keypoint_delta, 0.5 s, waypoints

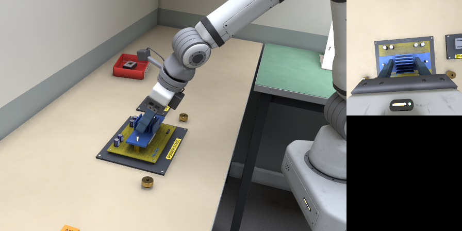R -22 472 828, -39 92 11, 28 0 96, 61. Base. Camera 540, 5 48 88, 100 -9 0

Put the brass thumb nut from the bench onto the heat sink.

R495462470545512503490504465 B500500500
